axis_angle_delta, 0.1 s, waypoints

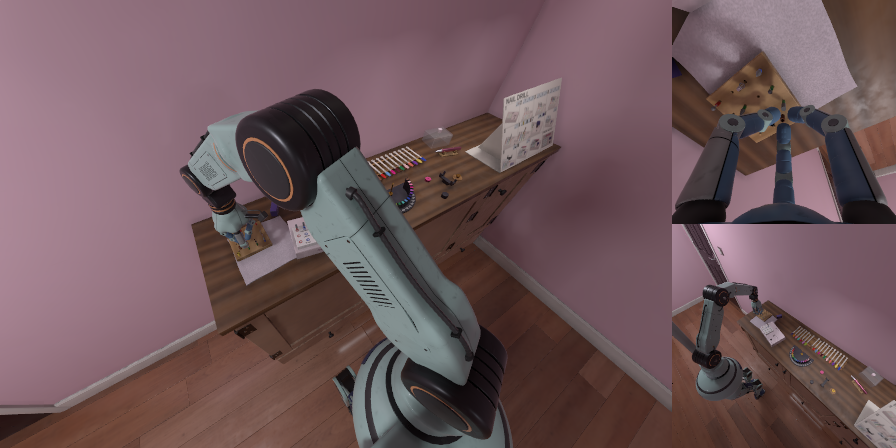R 517 209 77, 0 0 -100, -45 89 0, 12, tips 0 -14 147, 12 7 146, -12 7 147. Base. Head -31 52. Camera 36 171 645, 53 -32 -78, -52 -85 0

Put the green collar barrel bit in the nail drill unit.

position: 0.0 0.0 -0.3; rotation: 0.61 -0.53 -0.59 0.1; gripper: 1.1; thumb: 0.0 0.0 0.0; index: -0.1 0.0 0.0; middle: 0.0 0.0 0.0
base: 0.0 0.0 0.0
head: 0.7 0.2
